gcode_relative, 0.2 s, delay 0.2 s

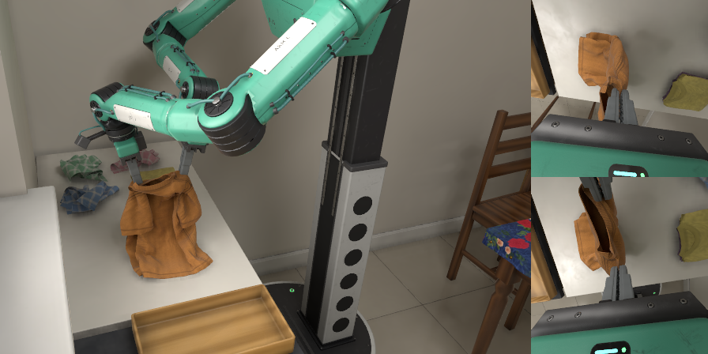R 396 16 1003, 21 -1 -98, 0 -100 1, 2. L 515 19 996, -22 1 -98, 0 -100 -1, 3. Base. Camera 679 1141 1633, -36 -80 -49, -92 38 7

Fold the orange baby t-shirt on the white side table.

T1 G91 G1 X-0.3 Y-0.5 Z-22.5
T2 G91 G1 X-0.1 Y0.4 Z-22.7 A0.0 B0.0 C0.0 S2.2
